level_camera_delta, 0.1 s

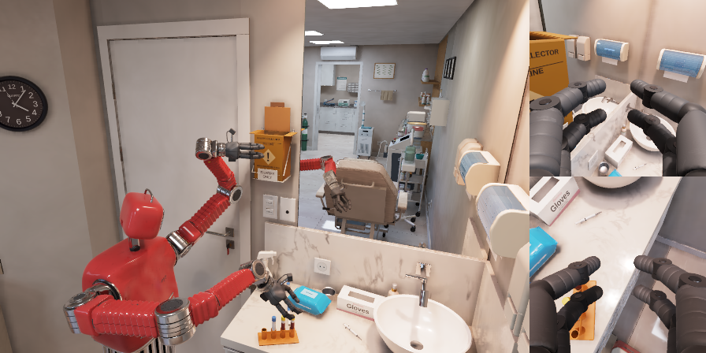R 114 842 1091, 65 74 15, 11 10 -99, 34, tips 18 -25 147, 18 25 147, -18 25 146, -18 -25 147. L -16 326 1439, 99 5 10, 10 -6 -99, 24, tips 19 20 146, 18 -20 146, -18 -20 146, -18 19 146. Camera 1099, 0 29 96, 100 -1 0

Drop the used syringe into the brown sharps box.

R500500500500500500501t500500500i500500500m500500500r500500500 L522539472498501502499t500499500i500501500m500500500r500499500
